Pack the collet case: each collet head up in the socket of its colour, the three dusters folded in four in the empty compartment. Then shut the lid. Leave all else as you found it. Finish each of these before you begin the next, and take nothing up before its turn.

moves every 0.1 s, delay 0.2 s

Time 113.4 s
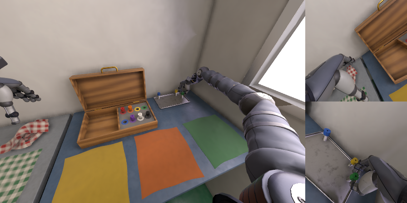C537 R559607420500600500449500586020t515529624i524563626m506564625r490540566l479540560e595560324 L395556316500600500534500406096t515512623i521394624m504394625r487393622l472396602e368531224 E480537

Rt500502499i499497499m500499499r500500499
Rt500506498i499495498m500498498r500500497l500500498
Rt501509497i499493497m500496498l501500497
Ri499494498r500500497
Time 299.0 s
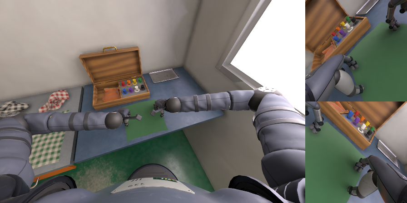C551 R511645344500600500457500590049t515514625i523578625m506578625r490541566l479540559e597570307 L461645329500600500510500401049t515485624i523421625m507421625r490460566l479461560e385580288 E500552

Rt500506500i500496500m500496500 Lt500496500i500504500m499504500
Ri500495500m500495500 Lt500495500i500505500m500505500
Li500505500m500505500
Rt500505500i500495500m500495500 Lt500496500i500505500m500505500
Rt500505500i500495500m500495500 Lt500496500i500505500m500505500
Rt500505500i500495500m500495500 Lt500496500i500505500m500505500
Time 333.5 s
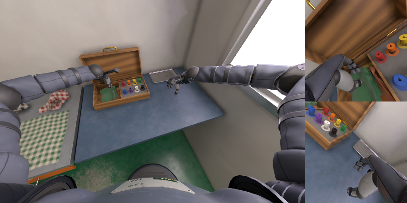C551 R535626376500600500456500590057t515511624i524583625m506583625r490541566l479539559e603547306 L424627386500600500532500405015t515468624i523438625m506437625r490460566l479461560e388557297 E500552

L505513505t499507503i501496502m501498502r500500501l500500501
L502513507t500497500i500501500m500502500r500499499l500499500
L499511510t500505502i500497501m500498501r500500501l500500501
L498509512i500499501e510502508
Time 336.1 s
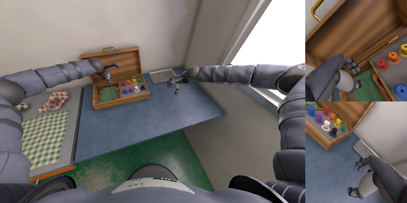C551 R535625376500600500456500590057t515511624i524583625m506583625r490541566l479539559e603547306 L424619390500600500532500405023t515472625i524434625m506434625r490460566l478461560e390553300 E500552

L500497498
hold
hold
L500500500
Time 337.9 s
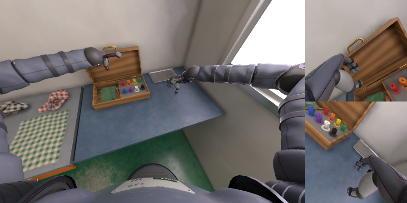C551 R535625376500600500456500590057t515511624i524583625m506583625r490541566l479539559e603546306 L430587393487591538529541413023t515472625i524434625m506434625r490460566l478461560e386545296 E500552

L507468514513500505500
L507470514514500504500
L505475513514500504500
L503480514512500504500
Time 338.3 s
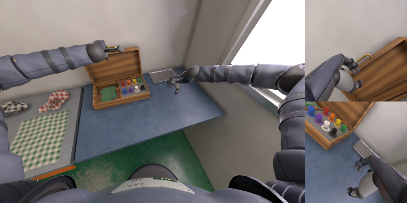C551 R535625376500600500456500590057t515511624i524583625m506583625r490541566l479539559e603547306 L432575399482583554526556422023t515472625i524434625m506434625r490460566l478461560e388543297 E500552

L502483516508500503500
L500486518505500502500
L499490518504500501500e509496507
L499495515503500501500
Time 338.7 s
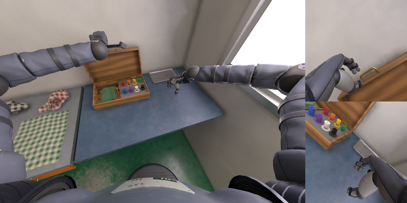C551 R535625376500600500456500590057t515511624i524583625m506583625r490541566l479539559e603547306 L433565407478572566523569432023t515472625i524434625m506434625r490460566l478461560e392543301 E500552

L499497510
L500498506
L499499502501500500500
L500500500
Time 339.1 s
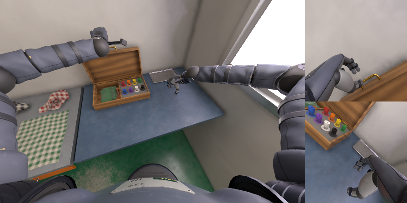C551 R535626376500600500456500590057t515511624i524583625m506583625r490541566l479539559e603547306 L432563412477570568522571434023t515472625i524434625m506434625r490460566l478461560e395542303 E500552

hold
hold
L500501501t500497499m500501500
L499503503t501489497i500503499m500504498r500500498l501500499
L498506506501500500500t500497499i500499500m500501499r500500499l501500500
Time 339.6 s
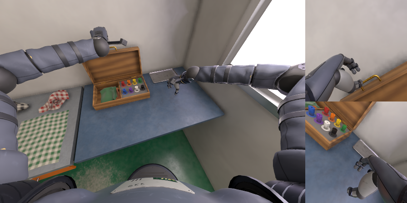C551 R535626376500600500456500590057t515511624i524583625m506583625r490541566l479539559e603547306 L432563412477570568522572434022t515472624i524434625m506434625r490460566l478461560e395543303 E500552

L498508508t501490498i499504500m500504499r500500498l501500498
L498509509501501501500t501485495i499508498m500507498r500500497l500500497
L497510510502501501500t502478491i499512496m499510496l501500497
L496511511t499509503i501499501m500498502r500500502l500500502
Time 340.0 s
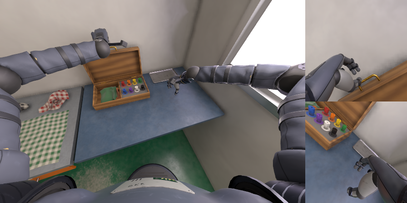C551 R535626376500600500456500590057t515511624i524583625m506583625r490541566l479539559e603547306 L432567416477569569522573435006t516460622i523438624m506439624r490460564l479461558e396545304 E500552

L496512512502500500500r500500502l500500502
L496512513r500500502l500500503
L496512513502500501500r500500501l500500501
L496511512m500499500e508504505
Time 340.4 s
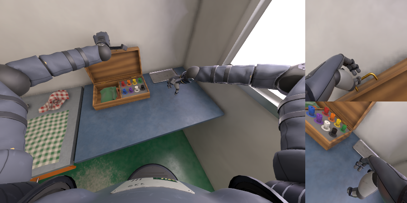C551 R535626376500600500456500590057t515511624i524583625m506583625r490541566l479539559e603547306 L430572421477567571521574437014t515467624i524437625m506438625r490460565l479461559e398549306 E500552

L497511510t500501500
L497508509
L498507508
L498505506
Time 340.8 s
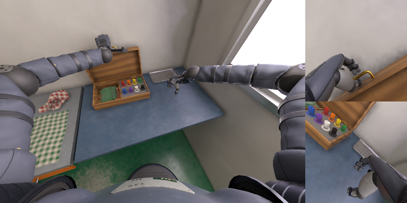C551 R535625376500600500456500590057t515511624i524583625m506583625r490541566l479539559e603547306 L428576426476566572520575437017t515469625i524437625m506437625r490460566l479461560e402550308 E500552

L499504504
L499503502
Lt500503501
hold
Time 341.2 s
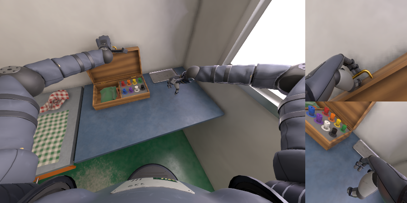C551 R535625376500600500456500590057t515511624i524583625m506583625r490541566l479539559e603547306 L428577428476566572520575438015t515467624i524437625m506437625r490460566l479461560e403552309 E500552

Lt500504501
Lt500499501i500504500m500504500
Lt500497500i500505500m500505500
L499501500t500496500i500505500m500505500
L500499500t500495500i500506500m500505500
L500498500i500505500m500505500
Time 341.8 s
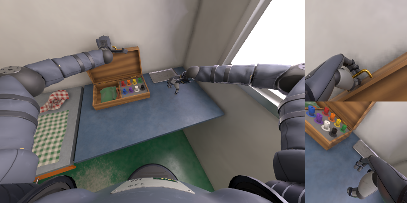C551 R535625376500600500456500590057t515511624i524583625m506583625r490541566l479539559e603547306 L428578428476566572520575437009t515465624i524441626m506441625r490460566l479461560e403552309 E500552

Lt500496500i500506500m500505500
Lt499500500i500505500m500505500
Lt500496498i499502499m500501499
Lt501491497i499502498m500502498r500499498l500499498
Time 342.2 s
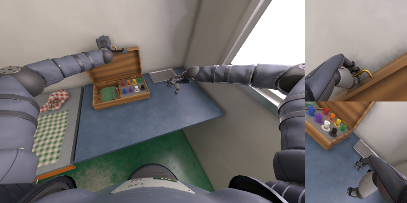C551 R535625376500600500456500590057t515511624i524583625m506583625r490541566l479539559e603547306 L428578428476566572520575437000t515462625i524447626m506446626r490460566l479461560e403552309 E500552

Lt501488496i499503498m500502498r500500497l501500497
Lm500502498l501500497
L500497499t501490497i499503499m500502499r500500497l501499497
L501497497r500500497l501500498
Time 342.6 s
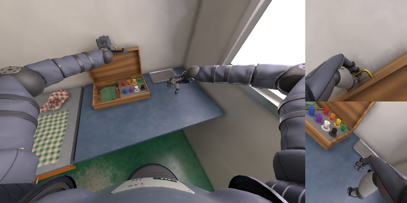C551 R535625376500600500456500590057t515511624i524583625m506583625r490541566l479539559e603547306 L428578428476566572520575437000t515459624i523450625m506449624r490460563l479461557e403552309 E500552

L502497495r500500497l500500498
L503497492t501490497r500500497l500500498
L503497489m499502499l500500498
L504497487r500499497l500499498
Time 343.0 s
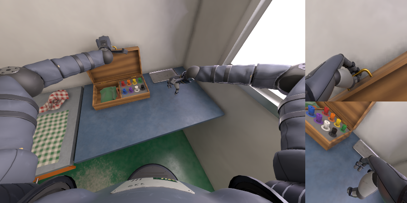C551 R535625376500600500456500590057t515511624i524583625m506583625r490541566l479539559e603547306 L428578426476566572520575438000t515458624i523450625m506449624r491460560l479460554e402552308 E500552

L505497486499500500500i499504498l500499498
L505498485
L505498484r499499499l500499499e492494494
L506498482i499504499l500499499
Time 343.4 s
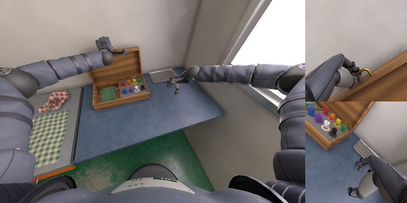C551 R535625376500600500456500590057t515511624i524583625m506583625r490541566l479539559e603547306 L430577420476566571520575437000t515458624i523449625m506449624r491459557l479459552e399551306 E500552

L507499480499500500500r499498499
L507499478
L507501477t501491497i499505498m500503499
L508502477
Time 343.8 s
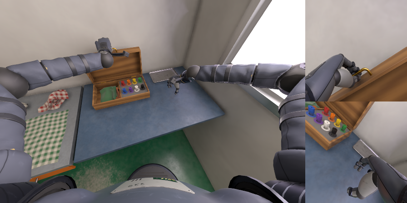C551 R535624376500600500456500590057t515511624i524583625m506583625r490541566l479539559e603546306 L433576412476567571521575437000t515457624i523448625m506449624r490458556l478458551e395549303 E500552

L508503477e491499493
L508504477499500499500e494498495
L507505477e494499495
L507506477
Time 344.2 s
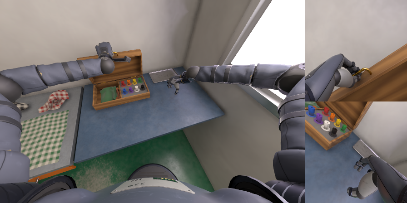C551 R535626376500600500456500590057t515511624i524583625m506583625r490541566l479539559e603547306 L436578404477567571521575437000t515457624i523449625m506450624r490457556l478458551e392551301 E500552

L507507477
L507508478
L507509478
L507510479499500500500
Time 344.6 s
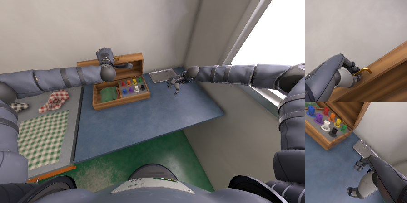C551 R535625376500600500456500590057t515511624i524583625m506583625r490541566l479539559e603547306 L439582393477567570521574436000t515457624i523449625m506449624r490457556l478458551e389552299 E500552

L507511479e499502499
L507512480
L507513480
L506514481499500500500
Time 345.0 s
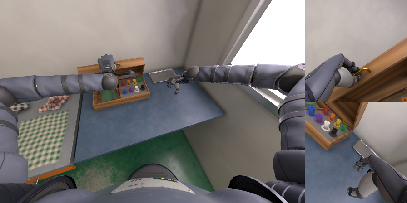C551 R535625376500600500456500590057t515511624i524583625m506583625r490541566l479539559e603547306 L442587384477568570521574436000t515457624i523449625m506449624r490457556l478458551e388553298 E500552

L506514482
L506515482
L506516483e502508501
L505517484e501506501
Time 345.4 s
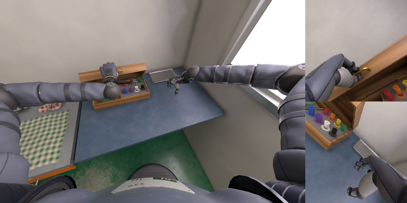C551 R535625376500600500456500590057t515511624i524583625m506583625r490541566l479539559e603547306 L444592377477568570521573435000t515457624i523449625m506449624r490457556l478458551e388556297 E500552

L505517484e502509501
L505519485499500500500e502510501
L505519486e504510502
L505520486e504511502
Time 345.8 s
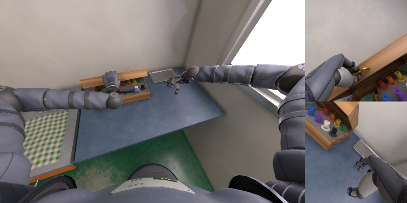C551 R535626376500600500456500590057t515511624i524583625m506583625r490541566l479539559e603547306 L447601369477568569521573435000t515457624i523449625m506449624r490457556l478458551e389561298 E500552

L505520487e503512501
L504520488e504512501
L504520489499500500500e504511501
L503521490e505512501
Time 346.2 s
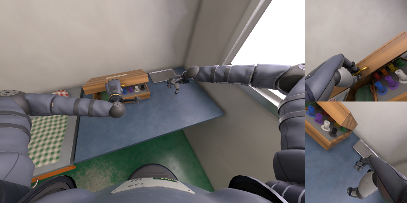C551 R535626376500600500456500590057t515511624i524583625m506583625r490541566l479539559e603547306 L449610364477569569521573435000t515457624i523449625m506449624r490457556l478458551e391567299 E500552

L503520491e505512501
L503519493e505511501
L502518494e503510500
L502516494500500499500e504509500
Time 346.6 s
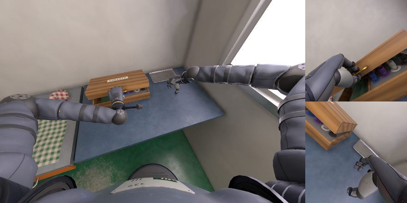C551 R535626376500600500456500590057t515511624i524583625m506583625r490541566l479539559e603547306 L450618361477569568521572434000t515457624i523449625m506449624r490457556l478458551e393570299 E500552

L502514495
L501513496
L501512497
L501509497
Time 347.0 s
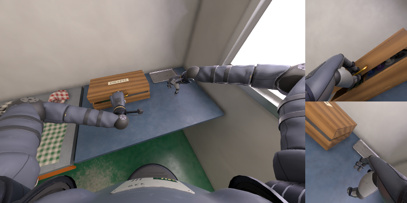C551 R535626376500600500456500590057t515511624i524583625m506583625r490541566l479539559e603547306 L450626359478569569522572434000t515457624i523448625m506449624r490457556l478458551e394575299 E500552

L501508497
L501506498
L501505498499500500500
hold
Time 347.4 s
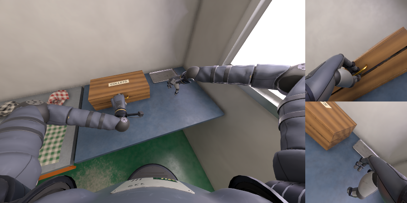C551 R535626376500600500456500590057t515511624i524583625m506583625r490541566l479539559e603547306 L451631358478569568522572434000t515457624i524448625m506449624r490457556l478458551e396578299 E500552

L500501499
L500500499
hold
hold
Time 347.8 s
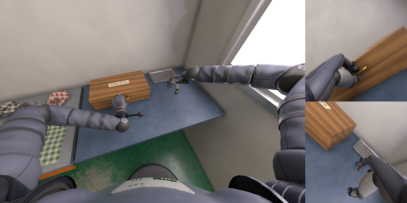C551 R535626376500600500456500590057t515511624i524583625m506583625r490541566l479539559e603547306 L451632358478570568522571433000t515458624i524448625m506449624r490457556l478458551e396579298 E500552

Lt500495498i499503499m500501499
L501500499t499500500i500501500m500501500
Lt500502500i500498500m500498500
Lt500503500i500497500m500497500
L500500499t500504500i500496500m500496500
Lt500508500i500492500m500491501r500501502l500501501
Lt500509500i500492500m500491501r501503503l501503503
Lm500492501r500502506l501502505
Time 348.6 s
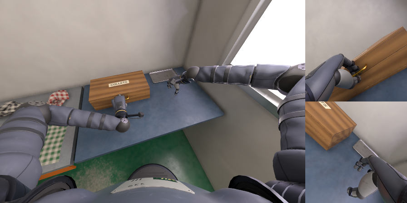C551 R535626376500600500456500590057t515511624i524583625m506583625r490541566l479539559e603547306 L451632358478570568522571433003t515462624i524443625m506444624r490458556l478459551e396579299 E500552

Lt500505500i500497500m501493501r500501504l500501503
Lm501493502r500500503l500500502
Lm501492502r500500502l500500502
Lm501492503r500500502
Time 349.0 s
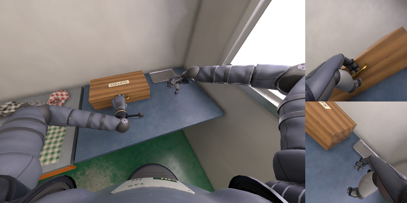C551 R535626376500600500456500590057t515511624i524583625m506583625r490541566l479539559e603547306 L451632358478570568522571433016t515470624i524437625m506440624r490460562l478461556e396579299 E500552

L500500501m501491503r500500502
Lr500500502l500500502
L500499501m500491502r500500502
Lr500500502
L500498501m500492502l501500501
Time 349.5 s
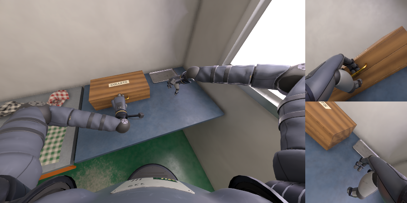C551 R535626376500600500456500590057t515511624i524583625m506583625r490541566l479539559e603547306 L451632357478570568522571433018t515470624i524437625m506438625r490460565l478461558e396580299 E500552

L500497500
L500496499
L501495498
L501493495e500495502
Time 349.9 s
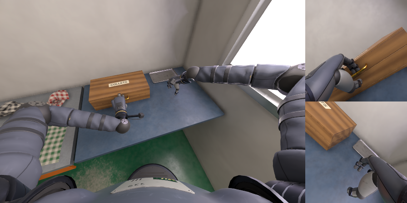C551 R535626376500600500456500590057t515511624i524583625m506583625r490541566l479539559e603547306 L451631356478570568522571433020t515470624i524437625m506434626r490460566l479461559e396579299 E500552

L502491492m500498501
L503490490m500504499
L504489489m500506499
L504486488499500500500t500510500i500490500m500496498
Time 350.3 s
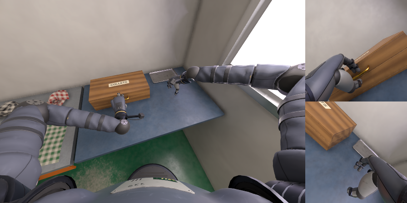C551 R535626376500600500456500590057t515511624i524583625m506583625r490541566l479539559e603547306 L452628353478570568522571433021t515470624i524437625m506431627r490460566l479461559e395578299 E500552

L504484487497500499500t500518500i500481500m500485499
L505484487496500499500t500525501i500475500m500476500
L505484486495500499500t500524500i500476500m500476500e498492502
L503484488493501498500e495489500
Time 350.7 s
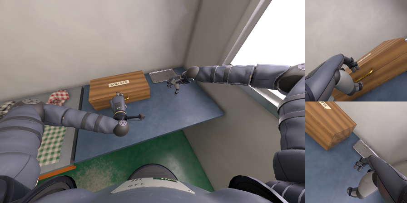C551 R535626376500600500456500590057t515511624i524583625m506583625r490541566l479539559e603547306 L454621348479573565523569431051t515486624i524419626m507420625r490460566l479461559e394576299 E500552

L502487491490502497500e489486497
L502488492487504497500
L503487492486504496500
L503486491486504496500
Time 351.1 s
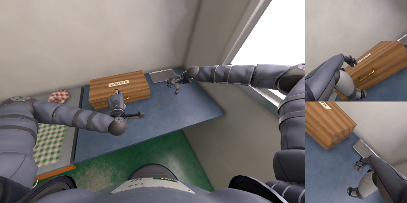C551 R535626376500600500456500590057t515511624i524583625m506583625r490541566l479539559e603547306 L455616343483582555522557421083t515502624i524404626m507404625r490460566l479461559e391570298 E500552

L503485490486504497500
L503486490487504497500
L502488491489504497500
L502490493491503498500
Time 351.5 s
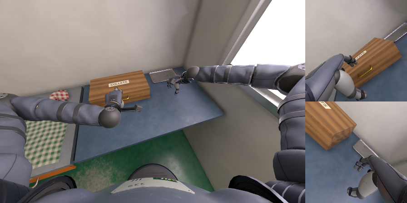C551 R535626376500600500456500590057t515511624i524583625m506583625r490541566l479539559e603547306 L457611339490591539520541411083t515502624i524404626m507404625r490460566l479461559e387565295 E500552

L502492494492502498500e496488498
L501493496494502498500
L501495497496502499500
L500497498
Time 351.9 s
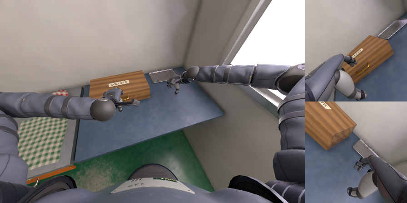C551 R535626376500600500456500590057t515511624i524583625m506583625r490541566l479539559e603547306 L458607335495596527517527405083t515502624i524404626m507404625r490460566l479461559e384559293 E500552

L500499499499500500500
hold
hold
hold
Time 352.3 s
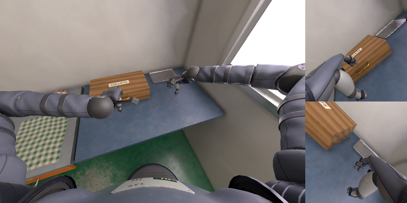C551 R535626376500600500456500590057t515511624i524583625m506583625r490541566l479539559e603547306 L458606334496597524517525405083t515502624i524404626m507404625r490460566l479461559e383559293 E500552

hold
hold
hold
hold
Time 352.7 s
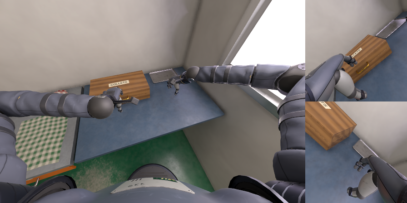C551 R535626376500600500456500590057t515511624i524583625m506583625r490541566l479539559e603547306 L458606334496597524517525405083t515502624i524404626m507404625r490460566l479461559e383559293 E500552

hold
hold
hold
hold
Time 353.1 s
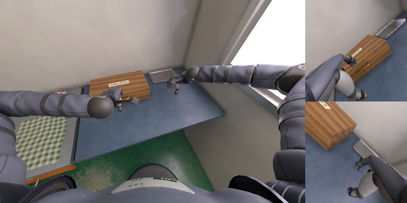C551 R535626376500600500456500590057t515511624i524583625m506583625r490541566l479539559e603547306 L458606334496597524517525405083t515502624i524404626m507404625r490460566l479461559e383559293 E500552

done
